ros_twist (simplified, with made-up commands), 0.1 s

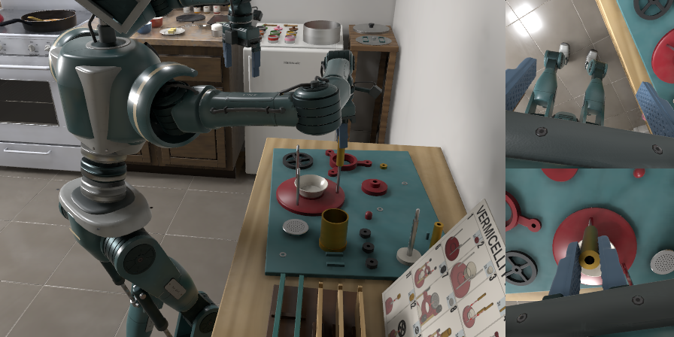R 456 -366 1038, 8 -7 -99, -62 -78 1, 20. L 416 -16 1160, 0 0 -100, 0 -100 0, 110. Base. Camera -459 -1047 1608, 57 65 -50, 74 -67 -1

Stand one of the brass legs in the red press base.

right_twist: {linear: {x: 0.000, y: 0.000, z: -0.058}, angular: {x: 0.00, y: 0.00, z: 0.00}}
right_gripper: {position: 0.016}
left_twist: {linear: {x: 0.000, y: 0.000, z: 0.000}, angular: {x: 0.00, y: 0.00, z: 0.00}}
left_gripper: {position: 0.110}
cmd_vel: {linear: {x: 0.000, y: 0.000}, angular: {z: 0.00}}
